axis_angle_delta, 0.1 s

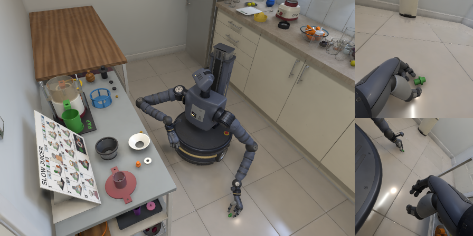R 351 -20 302, 0 0 -100, 34 94 0, 29, tips 15 24 124, 24 69 125, 6 69 125, -10 40 66, -22 39 60. L 372 579 19, 70 -10 -71, -15 -99 0, 19, tips 15 -23 124, 15 -71 126, 6 -43 74, -10 -40 66, -21 -39 60. Base. Camera 1241 706 1718, -56 -45 -69, -66 75 4

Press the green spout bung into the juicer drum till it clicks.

right position: 0.0 0.0 0.0; gripper: 3.0; thumb: 0.0 0.0 0.0; index: 0.0 0.0 0.0; middle: 0.0 0.0 0.0; ring: 0.0 0.1 -0.1; little: 0.0 0.0 0.0
left position: 0.2 -0.1 -0.3; rotation: 0.05 0.47 0.88 0.1; thumb: 0.0 0.0 0.0; index: 0.0 0.1 0.0; middle: 0.0 0.0 0.0; ring: 0.0 0.0 -0.1; little: 0.0 0.0 0.0
base: 0.0 0.0 0.0
